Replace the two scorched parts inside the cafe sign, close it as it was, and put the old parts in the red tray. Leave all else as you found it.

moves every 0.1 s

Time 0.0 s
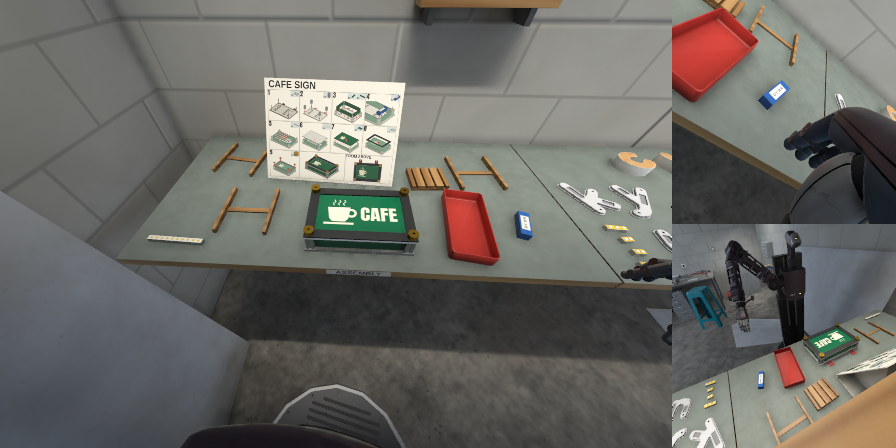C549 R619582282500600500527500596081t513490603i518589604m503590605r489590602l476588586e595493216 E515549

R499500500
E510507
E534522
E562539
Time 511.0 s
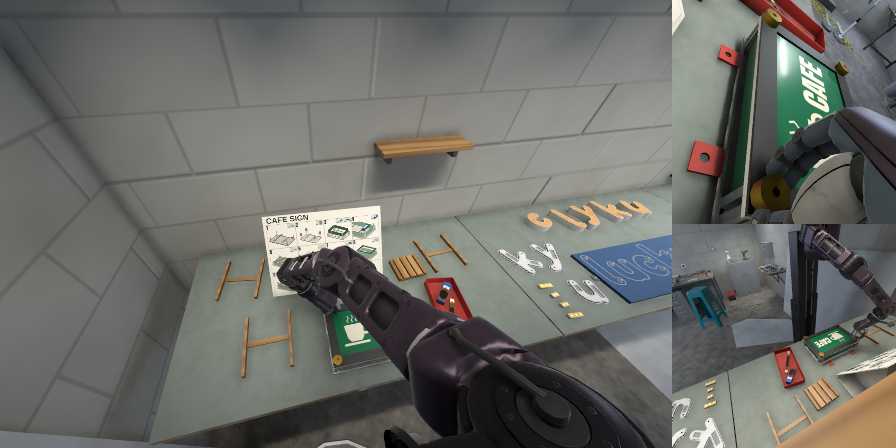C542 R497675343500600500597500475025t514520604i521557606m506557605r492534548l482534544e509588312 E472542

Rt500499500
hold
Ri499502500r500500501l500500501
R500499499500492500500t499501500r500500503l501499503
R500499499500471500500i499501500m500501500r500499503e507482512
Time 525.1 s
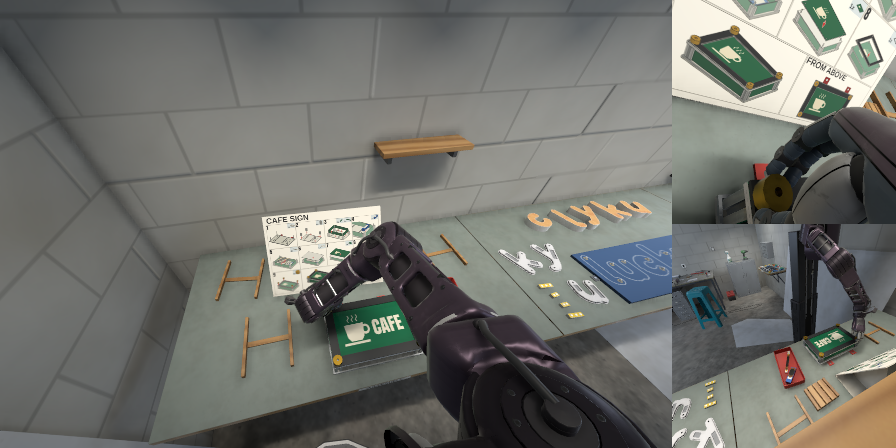C542 R497676343500600499538501592023t513522604i521557606m506558605r492534549l482534544e533582321 E472542

R499499499501439501500e557505496
R500499499501439501500e549499495
R500500499501439500500
R500500500500439500500
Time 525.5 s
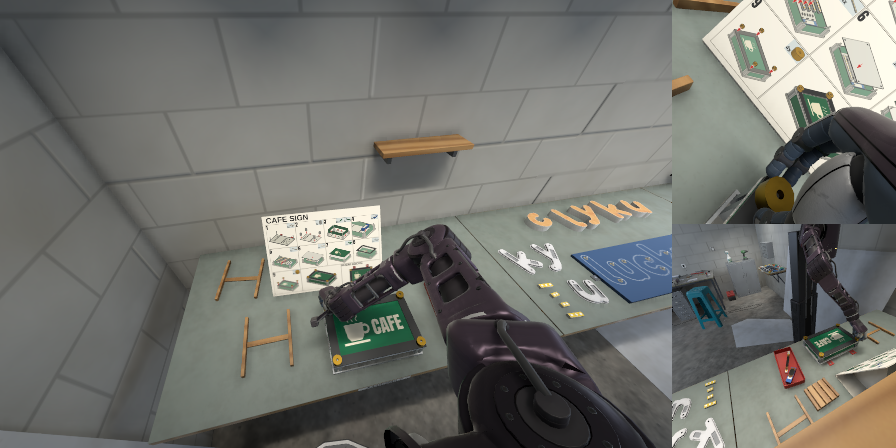C542 R496675343500600500452500588023t513522604i521556605m506558605r492534549l482534544e552581320 E472542

R500500500500440500500
R501499501500441500500t499498501i499495500m499496501r499500507l501499506
R501500501500443500500i499494500
R501500501500447500500i499494500m500496500
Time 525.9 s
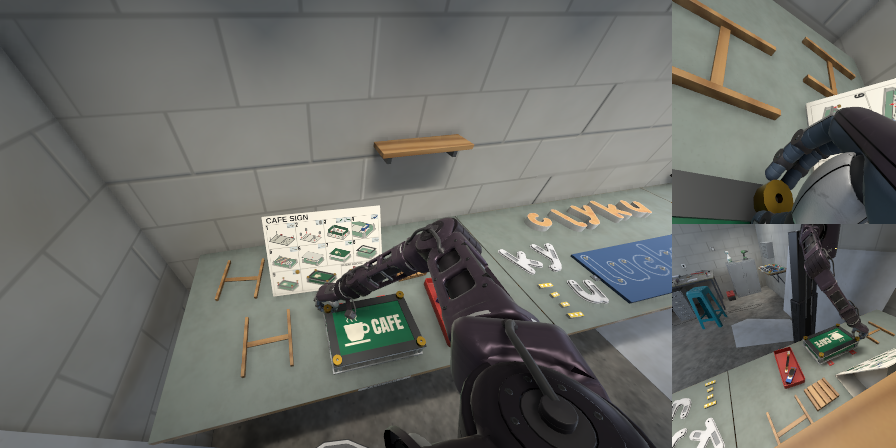C542 R496675343500600500405500530023t513520604i520554606m505557605r492533552l482533547e553578320 E472542

R501500500499462500500i500498500m500494500
R501499499499481500500i500499500m500494500
R500499499500509500500t500505499i499496499m500498499
R500500499500534500500t501510498i499494498m500497498r500500498l500500499
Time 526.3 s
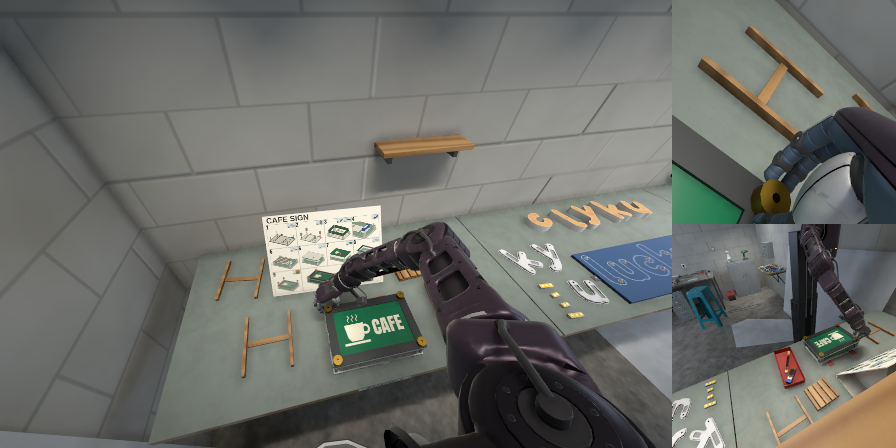C542 R496675343500600500400500491021t512519605i520552606m505553606r492534556l483533550e551580320 E472542

R501499499500543500500t502515497i499492498m500496497l500500498
R501499499500541500500i499492497m500494497r500500497
R500500499500540500500l501500498
R500499499500542500500t502511497m499492497r500500498l501500498e499501500
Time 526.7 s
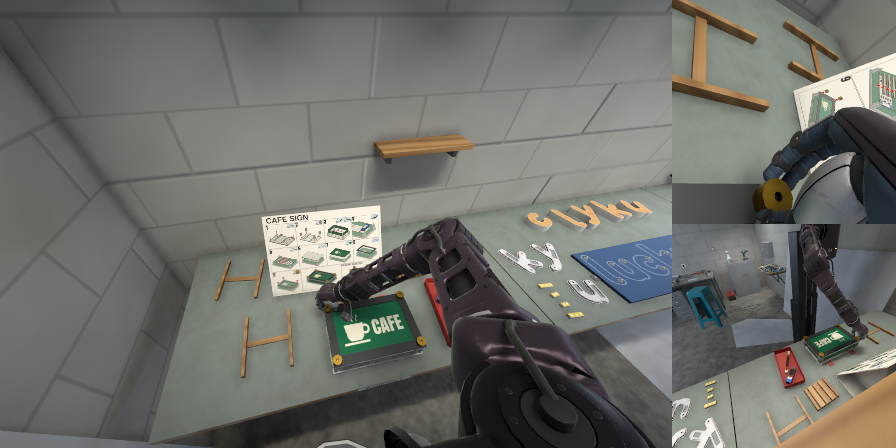C542 R496675343500600500413500549019t512521605i521552606m506554605r492534553l482533548e555578320 E472542

R500499499500548500500m499493497r500500498
R500499499500553499500t503511497r500500498l500500498
R500499498500555499500e483516497
R500499498501555499500r500500498l500500498
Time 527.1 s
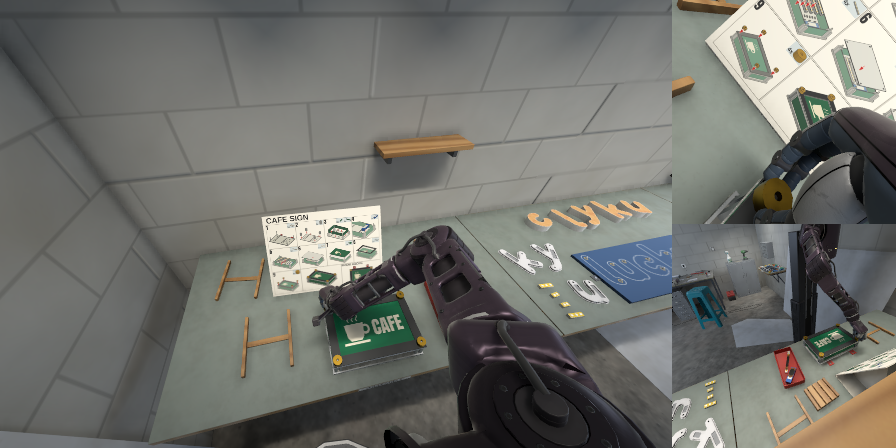C542 R496675343500600499460501592019t512522604i521552606m505554605r492534551l483533546e551583319 E472542

R500499498501556499500e472519495
R500499498500557500500e468517495
R500500497500557500500t501511497r500501498l500501499e460508498
R500500497500556499500e454498501
